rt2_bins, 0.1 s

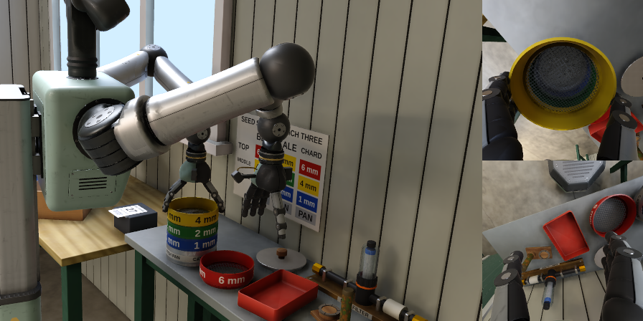R 456 -164 241, 0 0 -100, 0 100 0, 126, tips 0 -75 145, 23 74 147, 0 74 147, -23 74 147. L 400 181 157, -1 1 -100, 90 -43 -1, 126, tips 0 83 140, 23 -82 142, 0 -84 140, -23 -80 142. Base. Camera -155 -1244 720, 43 87 -26, 90 -43 6

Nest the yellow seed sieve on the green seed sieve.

0 128 128 128 128 128 128 0 128 128 128 128 128 128 128 128 128 128 128 128 128 128 128 128 128 128 0 128 135 124 128 123 126 128 122 125 128 124 126 128 128 128
